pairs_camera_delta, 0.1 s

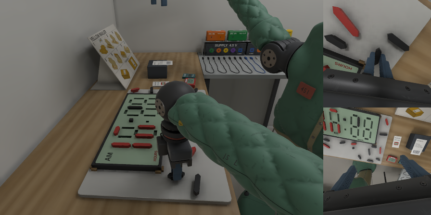R -12 -396 772, 3 87 50, -33 -46 82, 110. L 38 168 536, 3 87 50, 15 49 -86, 13. Camera 450, -3 -87 -50

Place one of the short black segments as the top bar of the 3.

R: position x=+0 y=+0 z=+0 | L: position x=-5 y=-22 z=-6 rotation rx=-0.1 ry=-2.2 rz=-0.7 grip=-13
